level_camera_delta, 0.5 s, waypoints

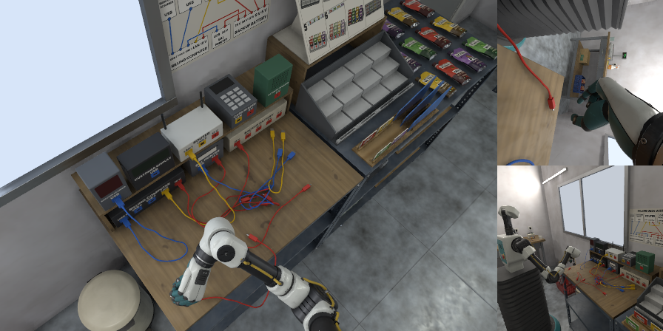R -149 1053 207, -70 71 -7, 10 0 -100, 14, tips 15 27 124, 15 67 126, 6 44 74, -10 40 66, -21 39 59. Base. Camera 1967, 4 86 51, 100 -5 0

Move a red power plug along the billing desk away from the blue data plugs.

R500482500500512500499t500499500i499500500m500500499r500500500l500500500
